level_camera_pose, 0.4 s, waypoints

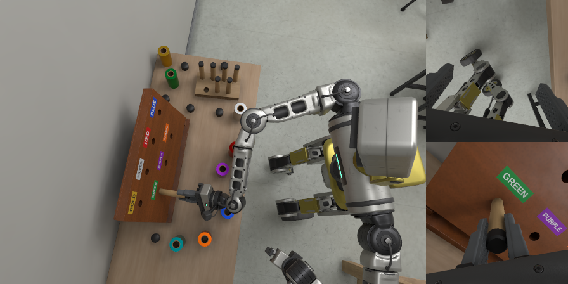R -121 1070 54, -94 30 15, -16 -79 59, 21. L 236 1047 -171, 0 100 0, -81 0 58, 110. Base. Camera 1228, 0 97 23, 100 0 0
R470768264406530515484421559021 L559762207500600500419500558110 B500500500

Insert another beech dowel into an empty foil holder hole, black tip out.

R470768264406531515483421559042
